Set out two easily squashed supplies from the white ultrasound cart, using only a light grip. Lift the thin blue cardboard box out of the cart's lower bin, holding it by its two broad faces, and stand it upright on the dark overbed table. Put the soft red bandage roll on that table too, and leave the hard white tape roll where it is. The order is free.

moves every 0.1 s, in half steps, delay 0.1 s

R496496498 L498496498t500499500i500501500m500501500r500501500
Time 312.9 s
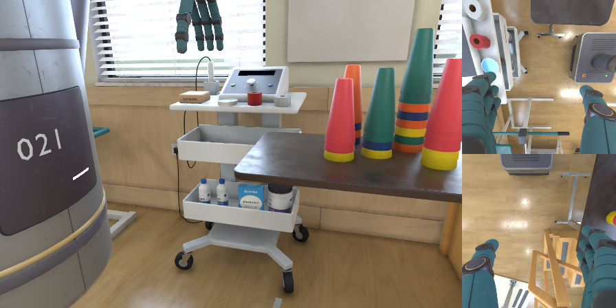C519 R590498326499600500530500595202t500381732i537616735m500616735r463616735e491361310 L471500530500600500469500405202t500620732i537383734m500383734r463383734e448331456

L506500508500490500500t500494500i500506500m500506500r500506500
R498496498 L519508521502476498500t500488500i500512500m500512500r500512500
L530514531502466498500t500489500i500512500m500512500r500512500
L534518532502462498500t500491500i500511500m500511500r500511500
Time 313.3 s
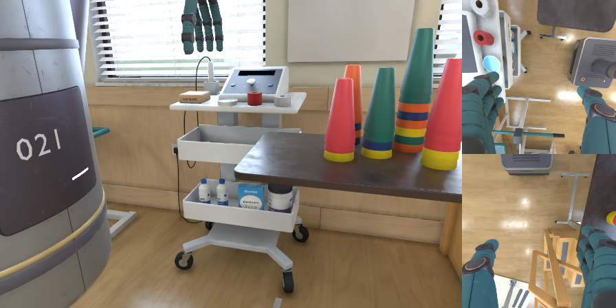C519 R590498325499600500530501595202t500381732i537616735m500616735r463616735e491361310 L474501532501600500480501402189t500610732i537393735m500393735r463393735e449332458

L536516534504462496500t500493500i500511500m500511500r500511500
L536514532504462496500t500494500i500511500m500511500r500511500
L534512532506462496500t500494500i500511500m500511500r500511500
L534514532506462496500t500493500i500511500m500511500r500511500
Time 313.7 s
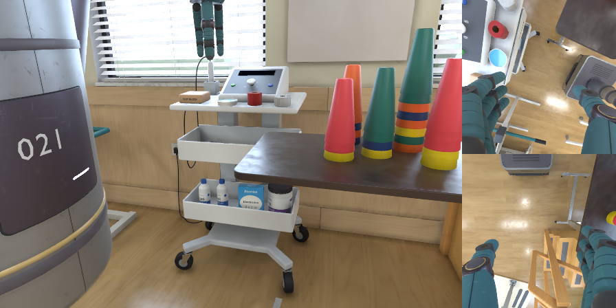C519 R590498326499600500530501595202t500381732i537616735m500616735r463616735e491361310 L482505539502600501508501400166t500602733i537408735m500408735r463407735e454337463

L534516534504462496500t500491500i500511500m500511500r500511500
L536516534504462496500t500491499i500511500m500511500r500511500
L536514534506462496500t500491499i500511500m500511500r500511500
L534514532506462496500t500491499i500511500m500512500r500512500
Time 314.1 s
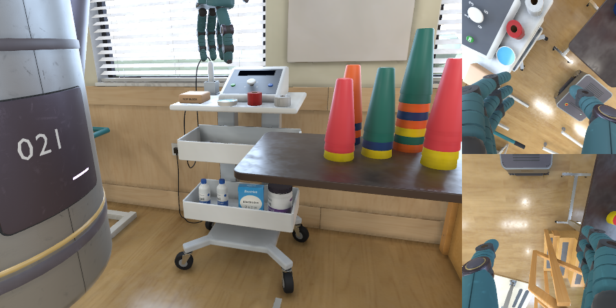C519 R590498326500600500530501595202t500381732i537616735m500616735r463616735e491361309 L490509546503600503535502406142t500591732i537421735m500421735r463421735e461343467

L534514532506462496500t500490500i500512500m500512500r500512500
L534514534504462496500t500489500i500512500m500512500r500512500
L534514534504462498500t500488500i500512500m500512500r500512500
L534514534506462498500t500488500i500512500m500512500r500512500
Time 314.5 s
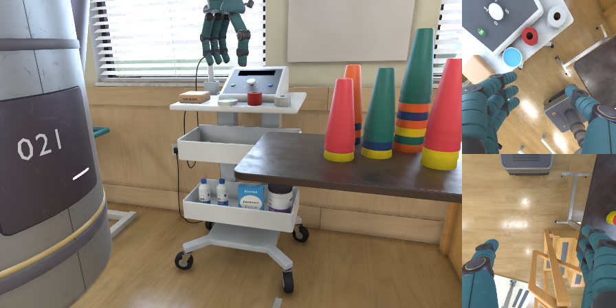C519 R590498325500600500530500595202t500381732i537616735m500616735r463616735e491361309 L497512554503600506560503420115t500580732i537436735m500436735r463436735e467348470

L536516532506464496500t500489500i500505500m500505500r500505500
L536514532506464496500t500489500i500505500m500505500r500505500
L534514534506462496500t500488500i500504500
L536514534506462496500t500488500
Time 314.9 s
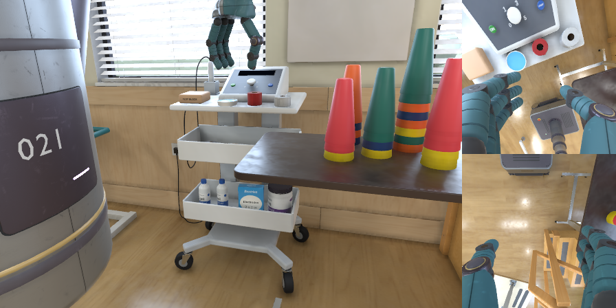C519 R590498326500600500530501595202t500381732i537616735m500616735r463616735e491361309 L505516561503600508579503439093t500567732i537445735m500445735r463445735e475355473

L534516532504462496500t500498500m500502500r500502500
L536516532504462498500t500493499i500505499m500506499r500506499e539544512
L536514534506462498500t500496500i500500499m500501500r500501500e539546512
L536514534506462496500t500494500i500502500m500502500r500502500e540548508
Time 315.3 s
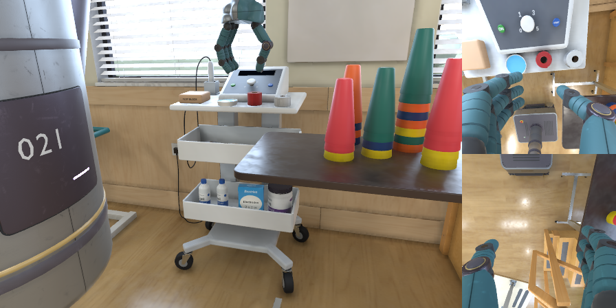C519 R590498326500600500530501595202t500381732i537616735m500616735r463616735e490361309 L513520568501599510593502464080t500558732i537449734m500449734r463449734e483363475

L534514534506462496500t500498500i500498500m500498500r500498500e542550508
L534514532506462496500m500498500r500498500
L534512532506464498500
L529514529504468498500
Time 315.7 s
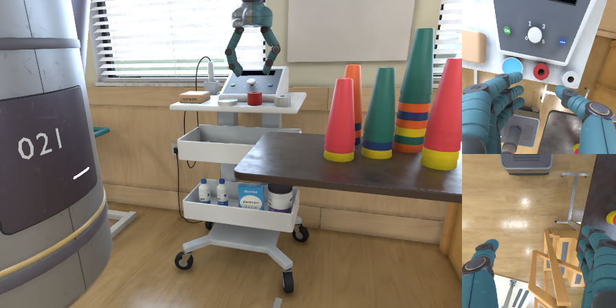C519 R590498326500600500530500595202t500381732i537616735m500616735r463616735e490361309 L520524575500599512600501491079t500555732i537448734m500448735r463448735e490372476

L521508521504478498500
L508502510
hold
hold
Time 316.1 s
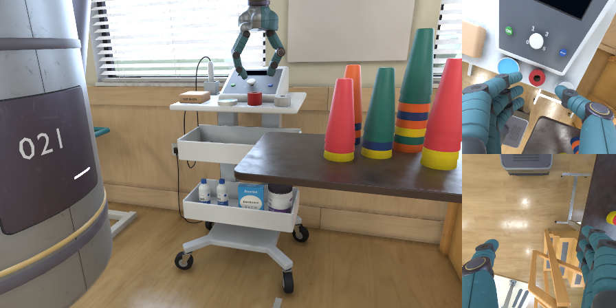C519 R590498326499600500530501595202t500381732i537616735m500616735r463616735e490361309 L524526579498599513600501504079t500555732i537448734m500448735r463448735e495379477

L498494496502500498500
hold
hold
hold
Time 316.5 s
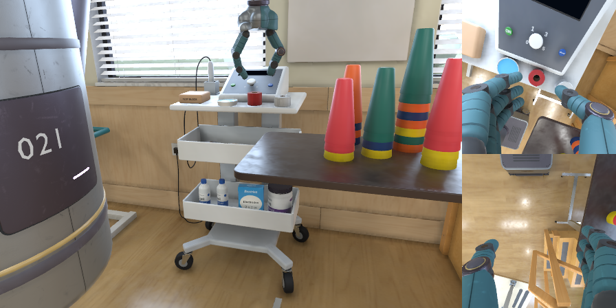C519 R590498325499600500530501595202t500381732i537616735m500616735r463616735e491361309 L524526578499599514600500504079t500555732i537448734m500448735r463448735e495378477

hold
L494492498
L492490498
hold
hold
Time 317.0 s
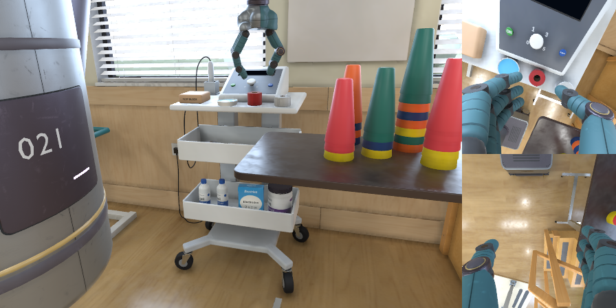C519 R590498326499600500530501595202t500381732i537616735m500616735r463616735e491361309 L524525579499599514600500504079t500555732i537448734m500448735r463448735e495378477

hold
L492528504
L486558509
L484582509
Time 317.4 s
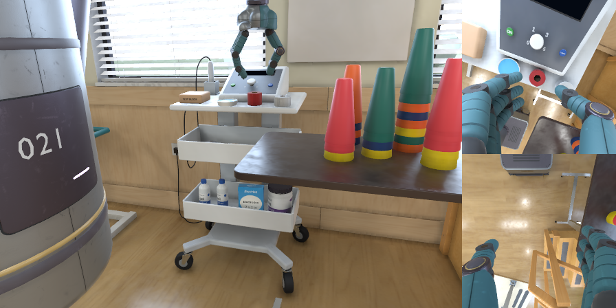C519 R590498326499600500530501595202t500381732i537616735m500616735r463616735e491361310 L523526579499599514600500504079t500555732i537448734m500448735r463448735e495379477

L489576511
L492562506
L494546504
L496532502
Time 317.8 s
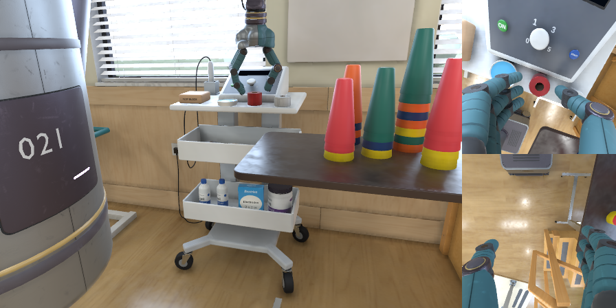C519 R590498326499600500530501595202t500381732i537616735m500616735r463616735e491361309 L522543581499599513600501504079t500555732i537448734m500448735r463448735e496390482

L498522502
L498512500
hold
hold
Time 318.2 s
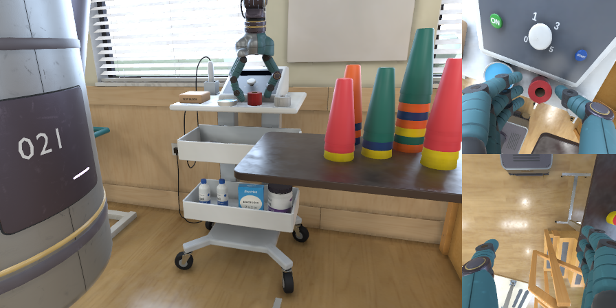C519 R590498325499600500530501595202t500381732i537616735m500616735r463616735e491361309 L521548582499599514600500504079t500555732i537448734m500448735r463448735e497394484

L496494498
hold
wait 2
L500496498
hold
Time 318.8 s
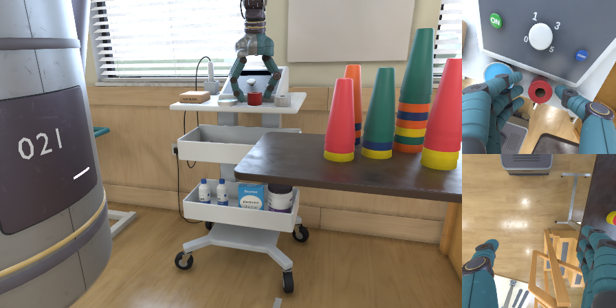C519 R590498326499600500530501595202t500381732i537616735m500616735r463616735e491361309 L521549582499599514600500504079t500555732i537448734m500448735r463448735e497394484

hold
hold
Lt500498500i500502500m500503500r500503500
Lt500495500i500504500m500505500r500505500
Li500504500m500505500r500505500
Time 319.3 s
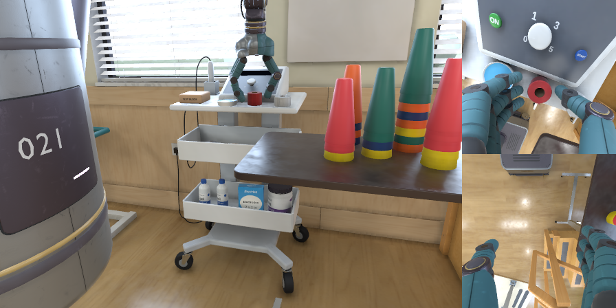C519 R590498326499600500530501595202t500381732i537616735m500616735r463616735e491361309 L522549582499599514600500504079t500555732i537448734m500448735r463448735e497394484

Lt500495500i500504500m500505500r500505500
Lt500495500i500504500m500505500r500505500
Lt500495500i500504500m500505500r500505500
Lt500495500i500504500m500505500r500505500
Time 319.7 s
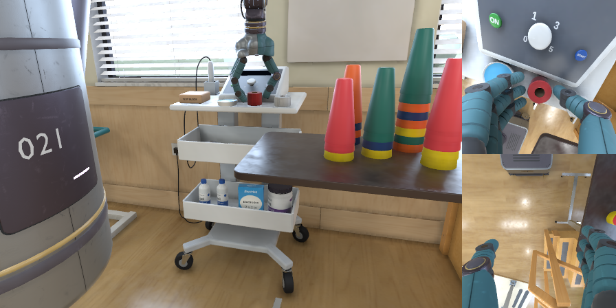C519 R590498326499600500530501595202t500381732i537616735m500616735r463616735e491361309 L522549582499599514600500504067t500549732i537453734m500454735r463454735e497394484

Lt500495500i500504500m500505500r500505500
Lt500495500i500504500m500505500r500505500
Lt500495500i500504500m500505500r500505500
Lt500501500i500504500m500499500r500505500
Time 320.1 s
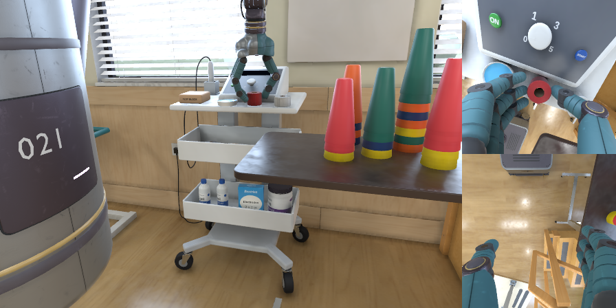C519 R590498326499600500530501595202t500381732i537616735m500616735r463616735e491361309 L522549582499599514600500504056t500544732i537458734m500460735r463461734e497394484

Li500504500m500499500r500505500
Li500504501r500505500
L498496498i500504501r500505500
Li500505500r500505500
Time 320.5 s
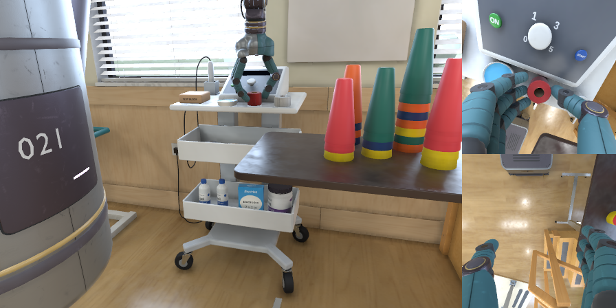C519 R590498326499600500530501595202t500381732i537616735m500616735r463616735e491361309 L522549582499599514600500504057t500545732i537462734m500459735r463467734e497394484

Li500506500r500505500
Li500506500r500505500
Li500505500r500505500
Li500506500r500505500
